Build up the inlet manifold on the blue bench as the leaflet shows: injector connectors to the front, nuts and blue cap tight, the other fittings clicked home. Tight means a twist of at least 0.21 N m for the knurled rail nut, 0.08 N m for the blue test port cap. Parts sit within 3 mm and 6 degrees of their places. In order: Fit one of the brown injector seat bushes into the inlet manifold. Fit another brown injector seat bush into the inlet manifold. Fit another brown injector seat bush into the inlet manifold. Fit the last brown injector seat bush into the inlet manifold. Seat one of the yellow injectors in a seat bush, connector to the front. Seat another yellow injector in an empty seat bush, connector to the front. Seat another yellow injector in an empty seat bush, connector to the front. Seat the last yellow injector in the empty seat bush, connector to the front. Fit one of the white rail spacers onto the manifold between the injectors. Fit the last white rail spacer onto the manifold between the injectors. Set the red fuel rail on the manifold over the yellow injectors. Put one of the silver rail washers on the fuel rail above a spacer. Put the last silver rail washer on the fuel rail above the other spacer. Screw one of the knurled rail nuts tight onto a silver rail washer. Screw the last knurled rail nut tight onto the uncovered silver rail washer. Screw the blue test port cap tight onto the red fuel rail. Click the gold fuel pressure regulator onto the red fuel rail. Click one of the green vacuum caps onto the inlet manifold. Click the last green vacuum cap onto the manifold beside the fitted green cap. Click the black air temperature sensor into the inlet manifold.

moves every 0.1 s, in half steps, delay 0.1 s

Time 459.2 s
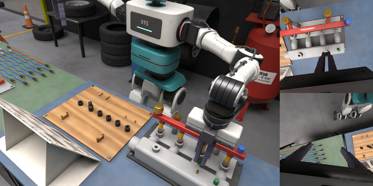C536 R391586533500600500556500417128e419551595 L557628339500600500584500445011e597573401

L498500500
hold
L498502500
L498516500
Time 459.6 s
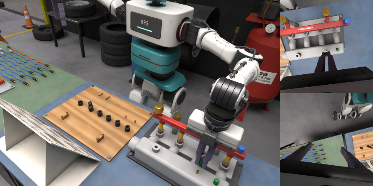C536 R391586533500600500556500417128e419551595 L557629339500600500584500445011e597573401

L498530500
L500534498
L500530498
L500524500
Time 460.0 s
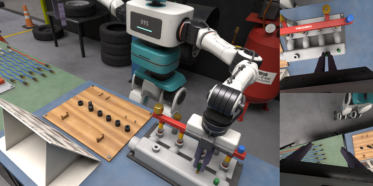C536 R391586533500600500556500417128e419551595 L556636339500600500584500445012e597575401

L500518500
L500516500e502498500
L498518500
L498516500
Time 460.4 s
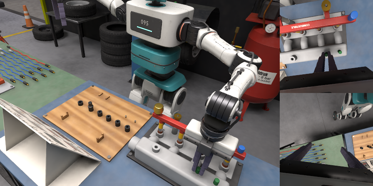C536 R391586533500600500556500417128e419551595 L557639339500600500584500445013e598576401

L500516500
L498516500
hold
hold
